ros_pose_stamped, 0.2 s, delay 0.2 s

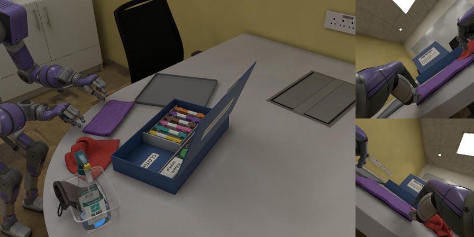R 534 -28 40, 76 10 -65, 64 8 76, 7, tips 15 31 124, 16 62 125, 6 44 74, -10 40 66. L 528 182 41, 76 -8 -65, -64 11 -76, 8, tips 15 -30 124, 15 -63 126, 6 -43 75, -10 -40 66. Base. Camera 1321 -1018 847, -29 78 -56, 95 32 -4
right_pose: {position: {x: 0.5338, y: -0.0284, z: 0.0400}, orientation: {x: 0.599, y: 0.682, z: 0.316, w: 0.277}}
right_gripper: {position: 0.0067}
right_thumb: {thumb_x: 0.0151, thumb_y: 0.0313, thumb_z: 0.1244}
right_index: {index_x: 0.0156, index_y: 0.0621, index_z: 0.1251}
right_middle: {middle_x: 0.0065, middle_y: 0.0439, middle_z: 0.0740}
right_ring: {ring_x: -0.0100, ring_y: 0.0404, ring_z: 0.0656}
left_pose: {position: {x: 0.5277, y: 0.1817, z: 0.0415}, orientation: {x: -0.592, y: 0.689, z: -0.305, w: 0.286}}
left_gripper: {position: 0.0077}
left_thumb: {thumb_x: 0.0148, thumb_y: -0.0303, thumb_z: 0.1243}
left_index: {index_x: 0.0154, index_y: -0.0627, index_z: 0.1255}
left_middle: {middle_x: 0.0062, middle_y: -0.0433, middle_z: 0.0746}
left_ring: {ring_x: -0.0099, ring_y: -0.0404, ring_z: 0.0660}
base: {forward: 0.0000, left: 0.0000, turn_left: 0.000}

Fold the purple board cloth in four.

right_pose: {position: {x: 0.5295, y: -0.0403, z: 0.0504}, orientation: {x: 0.572, y: 0.711, z: 0.317, w: 0.259}}
right_gripper: {position: 0.0090}
right_thumb: {thumb_x: 0.0151, thumb_y: 0.0299, thumb_z: 0.1244}
right_index: {index_x: 0.0147, index_y: 0.0638, index_z: 0.1251}
right_middle: {middle_x: 0.0064, middle_y: 0.0438, middle_z: 0.0735}
right_ring: {ring_x: -0.0099, ring_y: 0.0400, ring_z: 0.0654}
left_pose: {position: {x: 0.5377, y: 0.1842, z: 0.0539}, orientation: {x: -0.505, y: 0.773, z: -0.264, w: 0.277}}
left_gripper: {position: 0.0115}
left_thumb: {thumb_x: 0.0148, thumb_y: -0.0277, thumb_z: 0.1243}
left_index: {index_x: 0.0144, index_y: -0.0657, index_z: 0.1256}
left_middle: {middle_x: 0.0062, middle_y: -0.0432, middle_z: 0.0746}
left_ring: {ring_x: -0.0099, ring_y: -0.0404, ring_z: 0.0661}
base: {forward: 0.0001, left: 0.0000, turn_left: 0.000}
